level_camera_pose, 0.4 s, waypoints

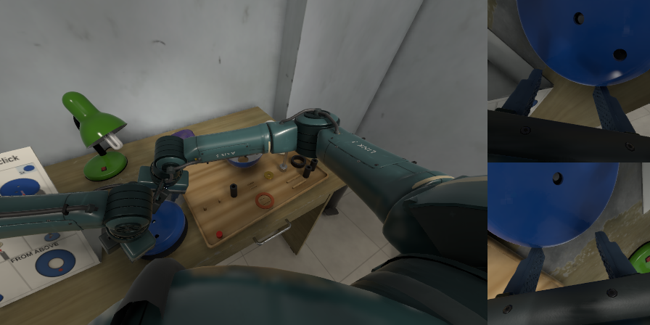R -239 444 306, -44 89 11, -89 -41 -22, 65. L -273 443 175, -45 89 8, 67 39 -63, 65. Base. Head -22 45. Camera 502, 0 71 71, 100 0 0
R440611327456589511411459478065 L432611294455589508567539437065 B500500500 E500500

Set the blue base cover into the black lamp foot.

R439612325456589509411458480064 L432612295456589509568540439064
